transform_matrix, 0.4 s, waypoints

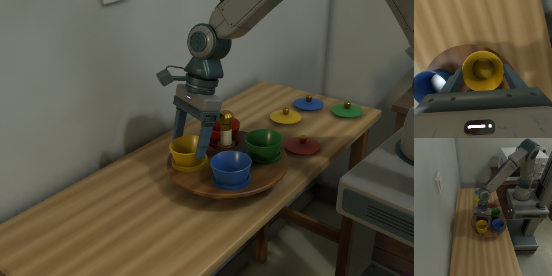R 446 374 94, 6 29 -95, 98 -19 0, 82. Camera -190 932 574, 63 -61 -48, -71 -70 -5
matrix: 0.183 0.982 0.056 0.446 0.937 -0.191 0.292 0.374 0.297 0.000 -0.955 0.094; gripper: 0.082

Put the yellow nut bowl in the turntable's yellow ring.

matrix: 0.184 0.982 0.051 0.446 0.941 -0.191 0.281 0.374 0.285 -0.004 -0.958 0.093; gripper: 0.102
